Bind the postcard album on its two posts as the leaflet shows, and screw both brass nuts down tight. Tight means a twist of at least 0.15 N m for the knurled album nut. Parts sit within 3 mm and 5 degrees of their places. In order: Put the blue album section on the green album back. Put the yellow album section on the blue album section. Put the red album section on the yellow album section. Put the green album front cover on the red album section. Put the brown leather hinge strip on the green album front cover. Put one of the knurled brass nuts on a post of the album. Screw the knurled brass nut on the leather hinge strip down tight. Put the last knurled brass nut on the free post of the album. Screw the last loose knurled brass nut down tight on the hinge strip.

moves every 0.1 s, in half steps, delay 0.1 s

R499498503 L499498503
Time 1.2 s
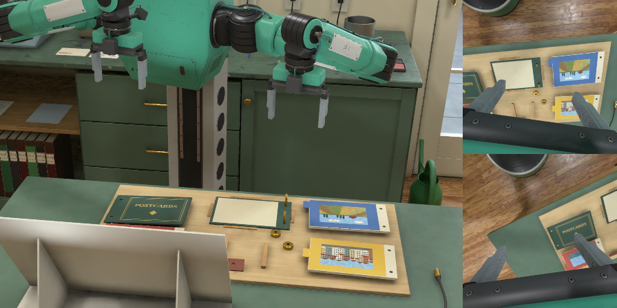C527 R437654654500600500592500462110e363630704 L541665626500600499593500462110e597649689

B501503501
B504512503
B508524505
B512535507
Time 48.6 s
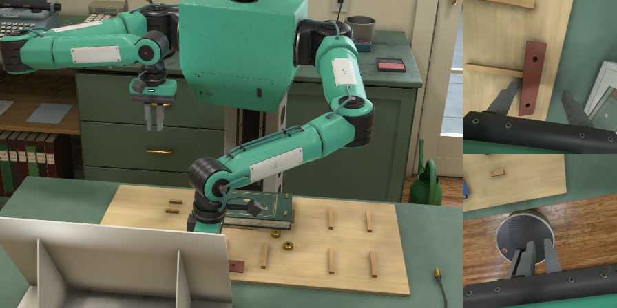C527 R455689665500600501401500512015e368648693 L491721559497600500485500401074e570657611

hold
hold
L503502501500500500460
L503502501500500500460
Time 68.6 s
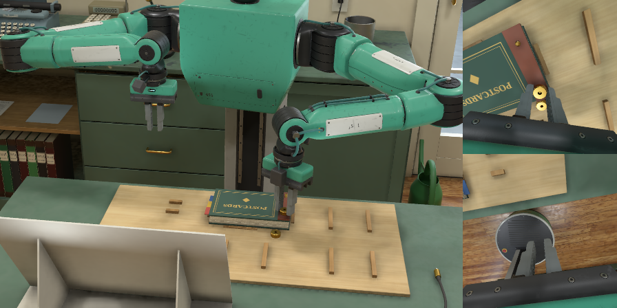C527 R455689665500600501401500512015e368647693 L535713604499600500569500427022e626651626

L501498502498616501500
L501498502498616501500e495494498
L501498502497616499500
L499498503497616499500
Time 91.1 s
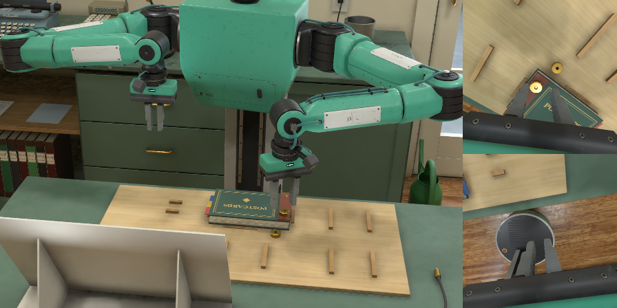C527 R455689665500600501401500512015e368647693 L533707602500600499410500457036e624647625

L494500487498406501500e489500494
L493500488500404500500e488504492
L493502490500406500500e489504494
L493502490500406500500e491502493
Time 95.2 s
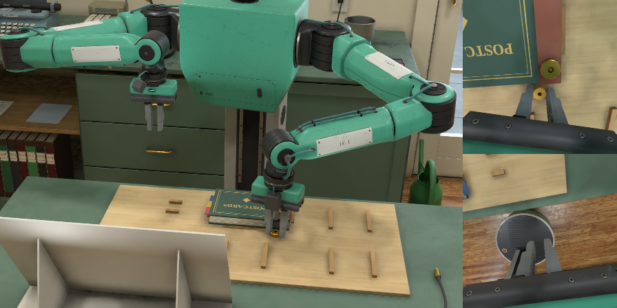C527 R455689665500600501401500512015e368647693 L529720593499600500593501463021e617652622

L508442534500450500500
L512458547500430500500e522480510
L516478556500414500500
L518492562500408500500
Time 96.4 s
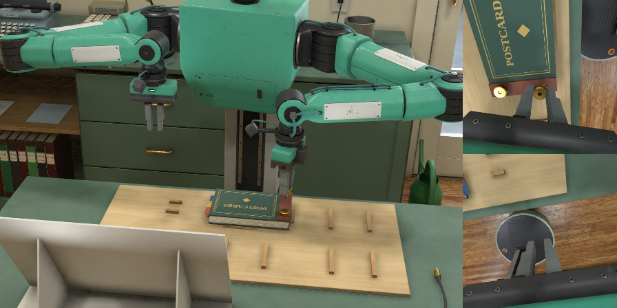C527 R455689665500600501401500512015e368647693 L537709622499600499538501593021e630649629

hold
hold
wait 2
L499498503
L498500505502500499500
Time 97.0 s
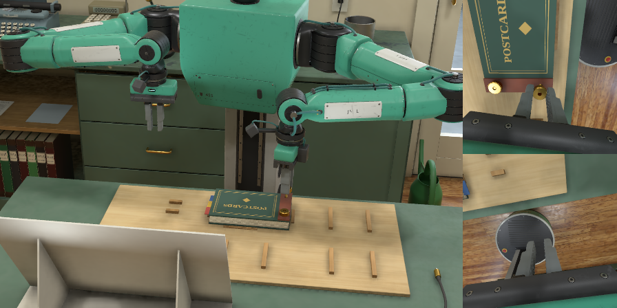C527 R455689665500600501401500512015e368647693 L537709624499600499531501595021e630649629

L498502505
L499506503
L499506503
L501506502
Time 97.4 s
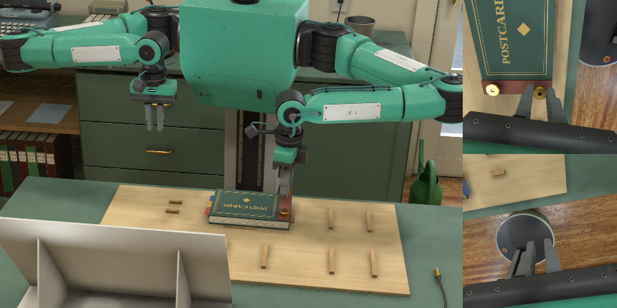C527 R455689665500600501401500512015e368647693 L537711624500600500531500595021e630650629

L501506502
L501506502
L499506503
L499506503500508500500
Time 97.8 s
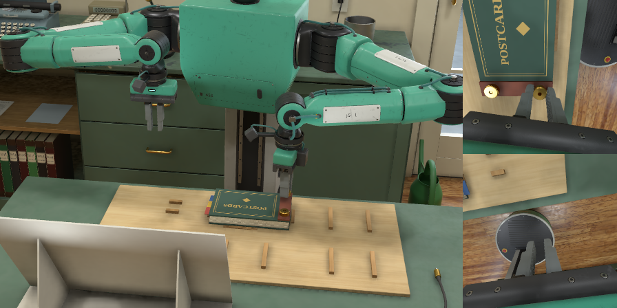C527 R456689665500600501401500512015e368647693 L537712624500600500531500595021e630651629

L499504503500548500500e499498498
L501500502500592500500
L501500502500612500500e502494499
L501500502500616500500
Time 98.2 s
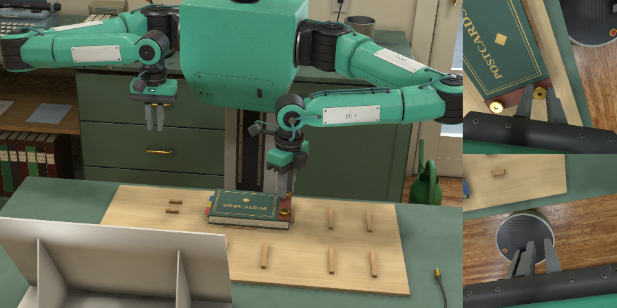C527 R455689665500600501401500512015e368647693 L537713624500600500571500571021e629650629

L501500502500616500500
L501500502499616503500e498494501
L501500502499616503500
L500500500500616500500
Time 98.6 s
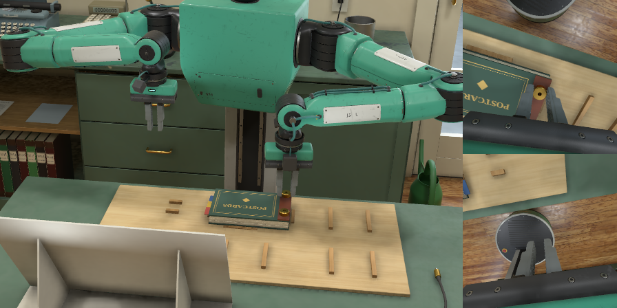C527 R456689665500600501401500512015e368647693 L537713624499600500599501489021e630649629

L500500500500616500500e499496498
L500500500500616500500
L500500500498616501500
L500500500498616501500e497496499
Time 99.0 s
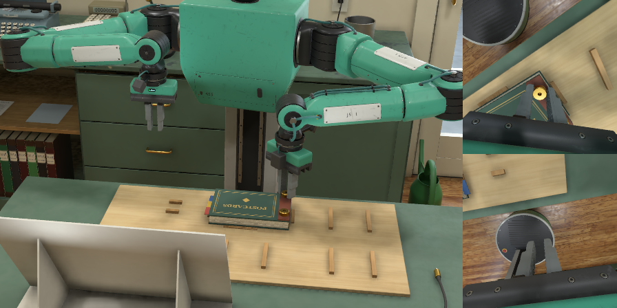C527 R456689665500600501401500512015e368647693 L537713624500600500555500416021e630648629

L498500501500616500500
L498500501500616500500
L498500501498618501500e498494496
L498500501498618501500
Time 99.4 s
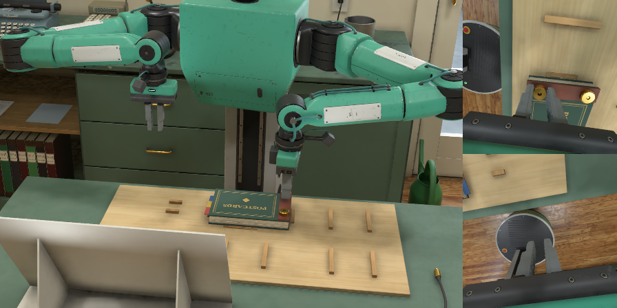C527 R456689665500600501401500512015e368647693 L537713624500600500470500405021e630648629

L498500501500616500500
L498500501501614502500e498494501
L496500502499616503500
L497500503498616501500
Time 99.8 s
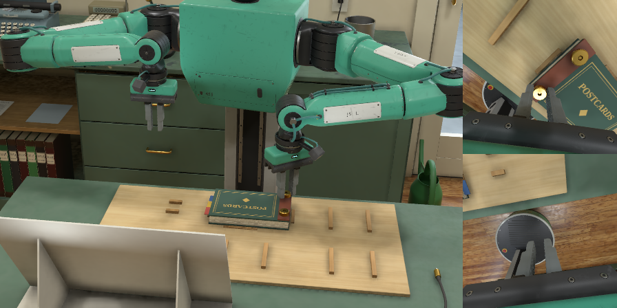C527 R456689665500600501401500512015e368647693 L537713624499600500407500463021e629646629

L497500503498618501500
L497500503501616502500e497496499
L499500503501616502500
L499500503500616500500
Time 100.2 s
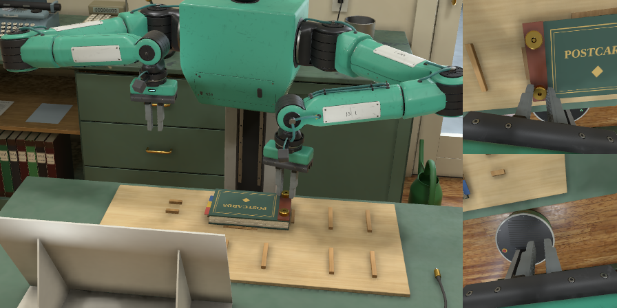C527 R456689665500600501401500512015e368647693 L537713624500600500413500549021e629645628

L499500503500616500500e497494497
L499500503501608502500
L499500503501568502500
hold
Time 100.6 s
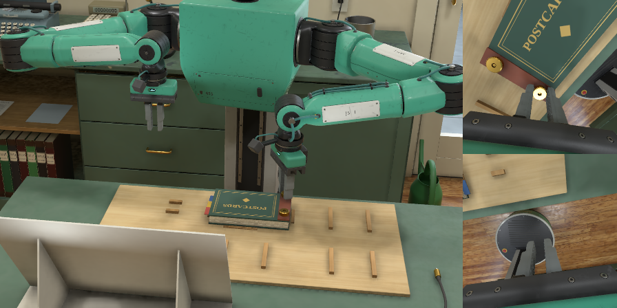C527 R455689665500600501401500512015e368646693 L537713624500600500476500597021e629644628

hold
L499500503500500500500
L499500503500492500515
L499500503500450500510
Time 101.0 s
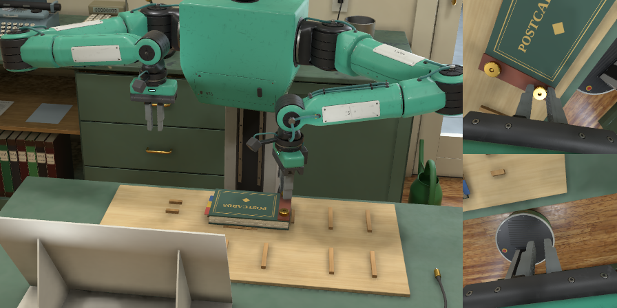C527 R456689665500600501401500512015e368647693 L537713624500600500480500598021e629644628

L501498502500406500500
L501498502500388500500e500498500
L501498502500384500500
L501496502500382500500
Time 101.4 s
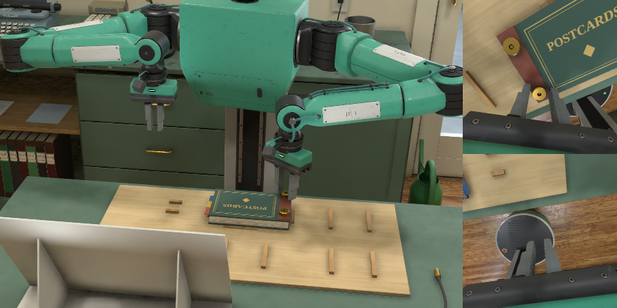C527 R456689665500600501401500512015e368647693 L537713624499600500422499562031e629645628

L501496502500384500500
L501496502500384500500e500504500
L499496503500384500500
L499498503500384500500e497502497
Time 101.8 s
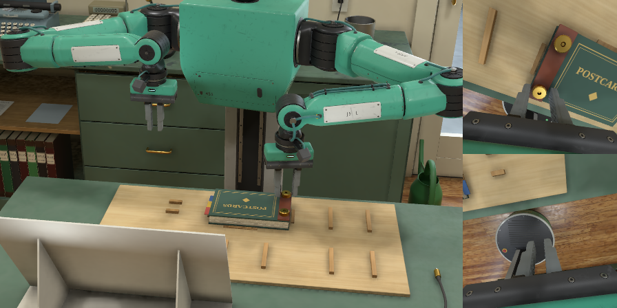C527 R456689665500600501401500512015e368647693 L537713624499600500402499478031e629646629

L501498502502384499500
L501498502502384499500
L501498502500384500500e497502497
L499498503500384500500
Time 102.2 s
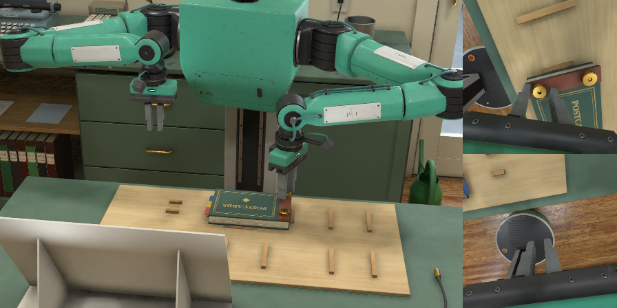C527 R456689665500600501401500512015e368647693 L537713624499600500455500411031e630647629

L499498503500384500500
L501498502502386499500e499500498
L501498502502384499500
L499498503500384500500
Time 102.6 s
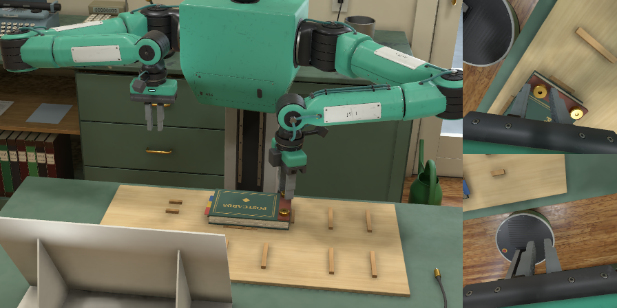C527 R455689665500600501401500512015e368647693 L537712624499600500541500409031e630647629

L499500503500384500500
L501500502500384500500e497504499
L501498502500384500500
L501498502500384500500
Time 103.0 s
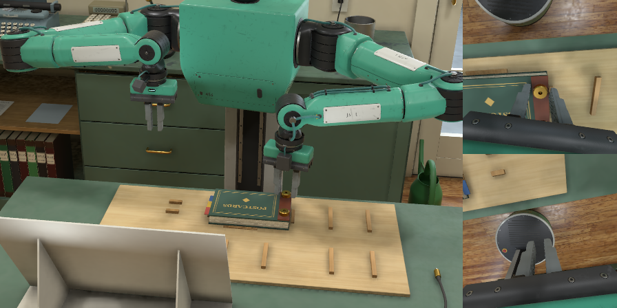C527 R456689665500600501401500512015e368647693 L537713624499600499597501475031e630649629

L501498502502384499500e495502498
L501498502502386499500
L499498503500384500500
L499500503500384500500e502502499
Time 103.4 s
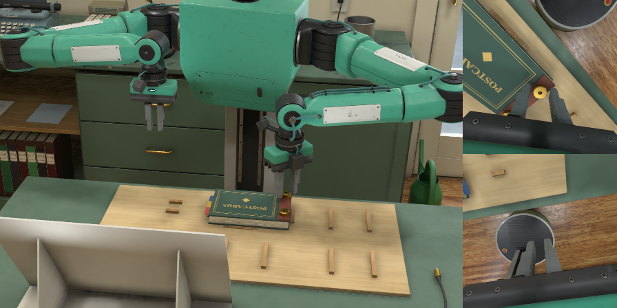C527 R455689665500600501401500512015e368646693 L537713624500600500581500559031e630649629

L501498502500392500469
L501498502500432500500
L499498503
hold
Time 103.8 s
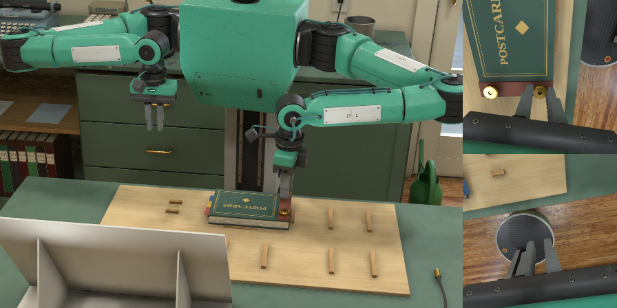C527 R455689665500600501401500512015e368647693 L537713624499600500531500595022e630650629

L499498503500508500500
L499498503498550501500
L499498503498594501500
L499498503500612500500e497494497
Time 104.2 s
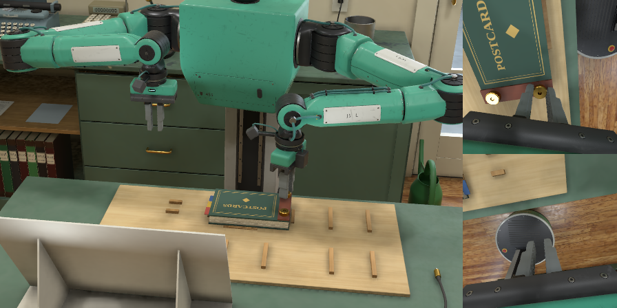C527 R456689665500600501401500512015e368647693 L537713624499600500554501584021e630650629

L498498501500614500500
L498498501498616501500
L498498501498616501500e499492498
L498498501500616500500
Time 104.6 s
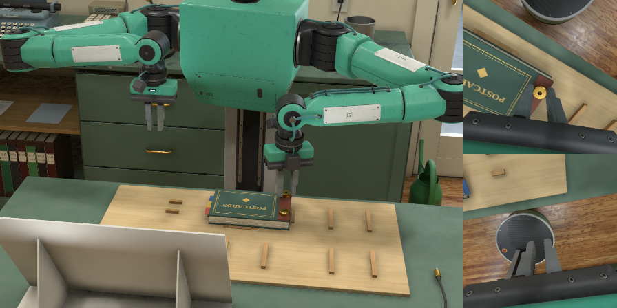C527 R456689665500600501401500511015e368647693 L537713624499600500599501512021e630650629

L498498501500618500500
L498498501499616503500
L498498501499616503500e500492500
L498498501498616501500
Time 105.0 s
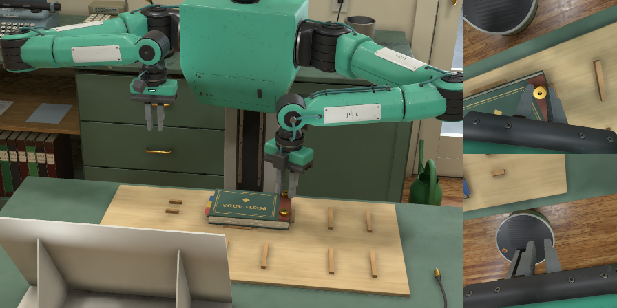C527 R456689665500600501401500512015e368647693 L537713624499600500572500430021e630649629

L498498501500616500500
L498498501500616500500
L499498503498616501500e499494498
L499498503499616503500
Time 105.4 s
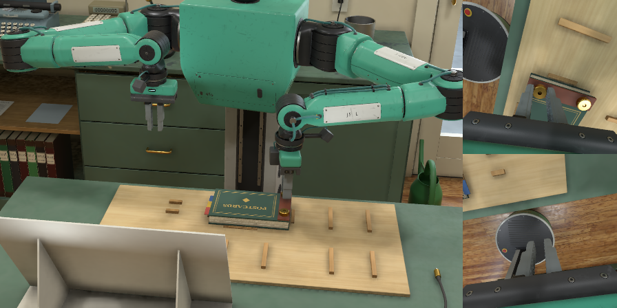C527 R456689665500600501401500512015e368647693 L537713624499600500491500400021e630648629

L497498503500616500500
L499498503498616501500e496494500
L498498501498616501500
L498498501500616500500
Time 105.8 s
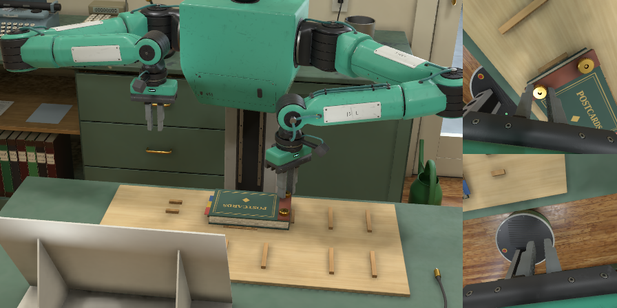C527 R456689665500600501401500512015e368647693 L537713624499600500417499444021e629646629

L498498501500616500500e497494497
L499498503498616501500
L499498503498616501500
L499498503501616502500
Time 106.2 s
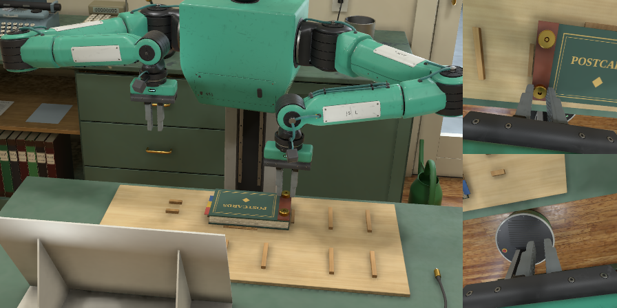C527 R456689665500600501401500512015e368647693 L537713624500600500404500530021e629645629

L499498503501616502500e500496500
L499498503498616501500
L501498502498608501500
L500498500500566500500
